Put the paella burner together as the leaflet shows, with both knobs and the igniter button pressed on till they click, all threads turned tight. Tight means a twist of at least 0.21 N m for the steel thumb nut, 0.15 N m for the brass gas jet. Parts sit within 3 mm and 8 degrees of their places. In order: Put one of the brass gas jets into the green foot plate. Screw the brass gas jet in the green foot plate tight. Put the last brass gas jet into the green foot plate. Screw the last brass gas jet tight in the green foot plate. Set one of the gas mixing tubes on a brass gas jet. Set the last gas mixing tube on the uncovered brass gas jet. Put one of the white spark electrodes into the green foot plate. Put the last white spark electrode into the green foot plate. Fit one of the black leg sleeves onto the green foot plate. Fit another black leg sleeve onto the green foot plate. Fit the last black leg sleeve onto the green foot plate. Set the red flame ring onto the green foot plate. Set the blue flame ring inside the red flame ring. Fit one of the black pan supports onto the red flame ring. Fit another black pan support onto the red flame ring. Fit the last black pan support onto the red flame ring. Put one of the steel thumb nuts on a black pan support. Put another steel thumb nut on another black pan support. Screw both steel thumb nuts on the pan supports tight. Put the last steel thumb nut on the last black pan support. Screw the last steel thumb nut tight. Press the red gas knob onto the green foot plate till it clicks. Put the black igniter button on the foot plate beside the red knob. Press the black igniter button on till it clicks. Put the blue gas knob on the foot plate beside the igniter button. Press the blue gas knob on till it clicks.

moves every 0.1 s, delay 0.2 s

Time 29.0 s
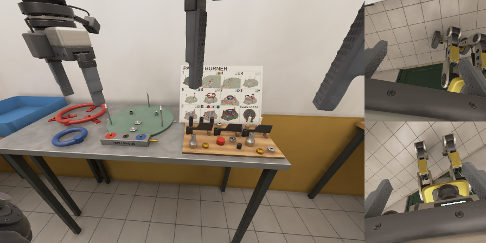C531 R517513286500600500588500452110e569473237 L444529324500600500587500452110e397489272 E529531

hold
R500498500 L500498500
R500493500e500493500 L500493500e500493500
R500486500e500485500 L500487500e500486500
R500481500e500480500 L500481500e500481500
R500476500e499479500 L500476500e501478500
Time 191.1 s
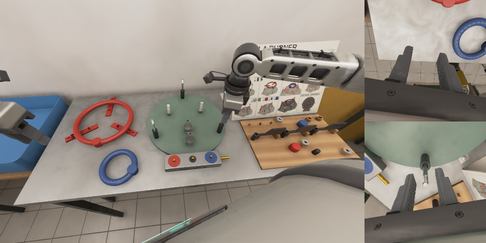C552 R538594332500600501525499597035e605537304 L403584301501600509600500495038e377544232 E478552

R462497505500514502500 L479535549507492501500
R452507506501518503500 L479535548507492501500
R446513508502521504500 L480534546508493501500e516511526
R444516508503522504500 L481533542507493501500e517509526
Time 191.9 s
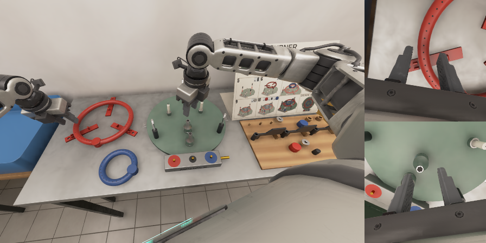C552 R501595337493600507568500573038e573547323 L386612338496596526599500516038e389554253 E478552

R444517509505522503500e446510504 L500500500
R443516509504522503500e444507500
R444516509505522503500
R445516509505522502500
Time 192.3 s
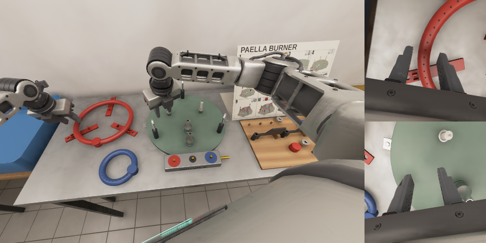C552 R472603341493598517590499543038e548552325 L386614340495596527599500517038e390555253 E478552

R446517509505521502500
R450517508505519502500
R464516506504514501500
R477513505503509500500
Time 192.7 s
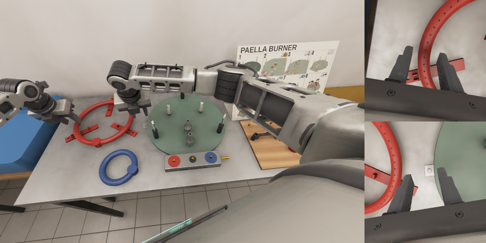C552 R451610344497597524599500515038e521554318 L386614340495596527599500517038e390555253 E478552

R489507504502505500500
hold
R501500501500500501500
hold
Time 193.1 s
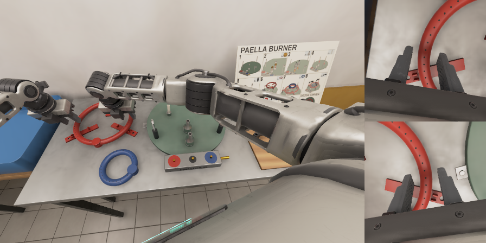C552 R442614346500596528600499503038e512554313 L386614340495596527599500517038e390555253 E478552

hold
R500508503 L499508503
R500516505 L499515505
R500518505 L499517505
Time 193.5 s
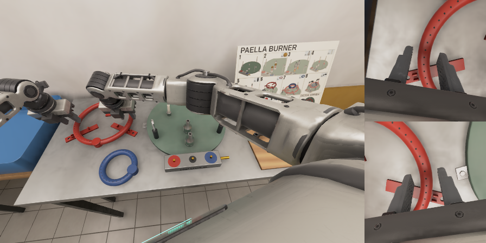C552 R443615346499596528600500503038e513555314 L385615341495596527599500517038e390555254 E478552

R500515504 L499515504
R500510503 L500511503
R500507502 L500507502
hold
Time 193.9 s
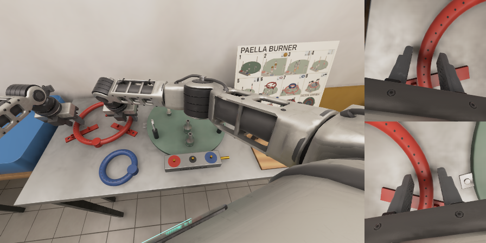C552 R443621348499596527600500503038e511557311 L385621342495596527599500517038e394558256 E478552

R500501500
R500500500500500500462 L499500500500500500462
hold
hold
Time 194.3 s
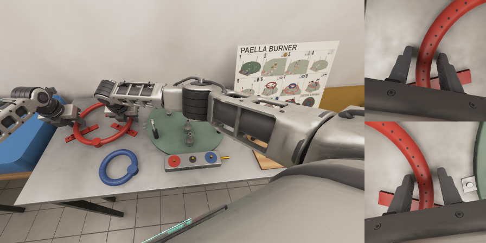C552 R443623348499596527600500503038e511558311 L385622343495596527599500517038e394558257 E478552

hold
hold
hold
R501493501 L499493500
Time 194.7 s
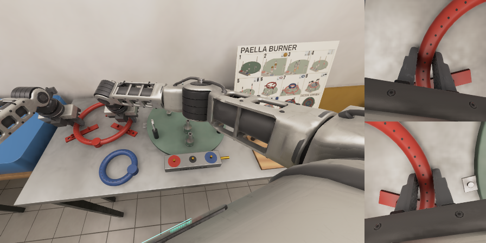C552 R442623348499596527600500504023e511558311 L386623343496596527599500516024e394558257 E478552

R503486501 L500485500
R509475501e514490514 L507474500
R518469501e525489519 L516468500
R528465502e534488522 L526464502
R536464503 L533464503
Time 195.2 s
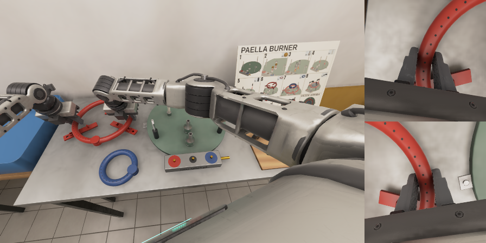C552 R445616348499596527600500504023e517554316 L388616342496596527599500516023e392555256 E478552

R540466504 L537465503
R541465504 L538466504
R542466505 L539467505
R542468505 L539468505
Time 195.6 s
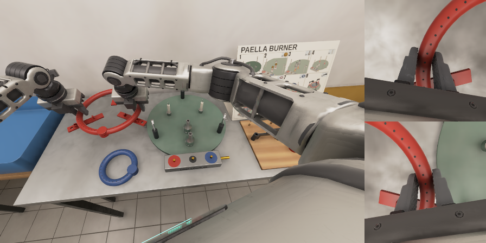C552 R462600350498596527600500504024e534550324 L405600344496596526599500516024e393552259 E478552

R539471505 L536470505e509486515
R535474504 L532474504
R533483504 L530483504
R533492504 L530491503
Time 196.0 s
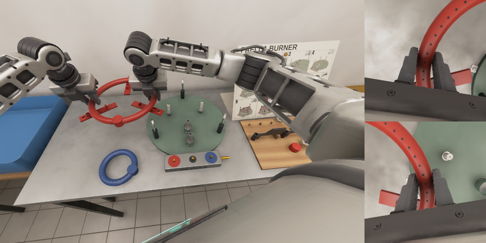C552 R479588352499596527600500504023e550547327 L422589346496596526599500516023e397547265 E478552

R540496504e538496497 L537495504
R547498503e544495494 L544497503
R551498502e547496490 L548497502
R552498500e547497486 L549497500
